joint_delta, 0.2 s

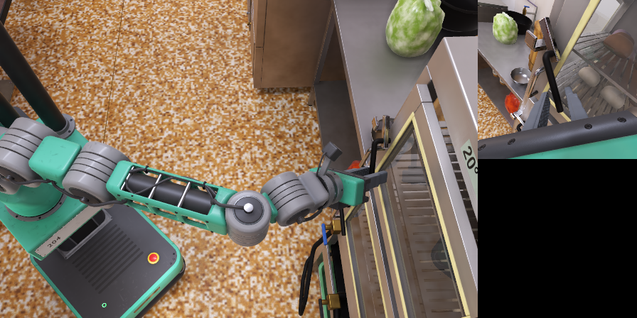R joints -24 47 25 18 -48 29 -40, 678 517 1195, 28 83 -49, 83 5 56, 30. Torso joints 584. Camera 735 43 1984, -32 34 -88, 73 68 0

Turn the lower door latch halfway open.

R500500499501500499504501
